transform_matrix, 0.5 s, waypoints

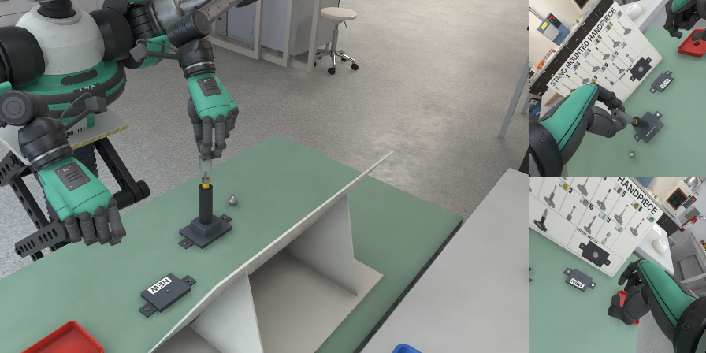R 530 -237 153, 3 6 -100, 100 0 3, 11, tips 17 28 106, 17 66 107, 7 44 74, -10 40 66, -21 40 59. L 502 12 200, 0 -2 -100, -95 30 0, 12, tips 16 -32 124, 24 -58 126, 6 -60 125, -10 -43 56, -22 -42 51. Base. Camera 1066 -528 656, -51 66 -55, 76 64 6
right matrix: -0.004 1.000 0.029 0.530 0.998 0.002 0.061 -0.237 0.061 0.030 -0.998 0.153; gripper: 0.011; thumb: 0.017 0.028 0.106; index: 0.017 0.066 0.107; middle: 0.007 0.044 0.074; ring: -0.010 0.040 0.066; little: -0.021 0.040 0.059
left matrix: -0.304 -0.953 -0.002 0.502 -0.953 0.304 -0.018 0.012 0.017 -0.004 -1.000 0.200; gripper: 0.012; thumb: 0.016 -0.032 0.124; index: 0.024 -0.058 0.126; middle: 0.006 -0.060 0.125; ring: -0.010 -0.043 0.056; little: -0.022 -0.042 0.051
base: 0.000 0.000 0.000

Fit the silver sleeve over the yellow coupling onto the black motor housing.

right matrix: -0.004 1.000 0.030 0.530 0.998 0.002 0.062 -0.237 0.062 0.030 -0.998 0.153; thumb: 0.017 0.029 0.106
left matrix: -0.078 -0.997 0.008 0.502 -0.997 0.078 -0.014 0.012 0.013 -0.010 -1.000 0.193; gripper: 0.000; thumb: 0.017 -0.047 0.119; index: 0.022 -0.051 0.124; middle: 0.006 -0.053 0.122
